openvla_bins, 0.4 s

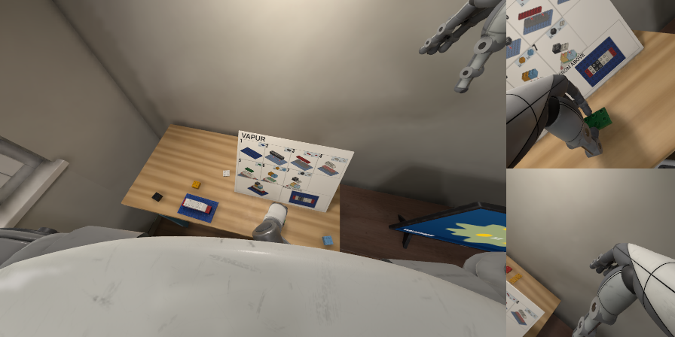R 359 -197 323, 2 49 87, 10 -87 48, 104, tips 9 -10 133, 25 112 135, 7 113 135, -11 113 131. L 100 214 710, 1 48 88, -38 81 -44, 13, tips 16 -30 122, 18 -71 124, 7 -47 72, -11 -45 64. Base. Head 6 60. Camera 764, 0 -48 -88

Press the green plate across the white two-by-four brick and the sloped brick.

128 128 128 128 128 128 255 128 128 128 128 128 128 128 128 128 128 128 128 65 105 110 126 129 120 0 129 126 127 129 130 127 128 127 126 128 128 127 128 128 128 128 128
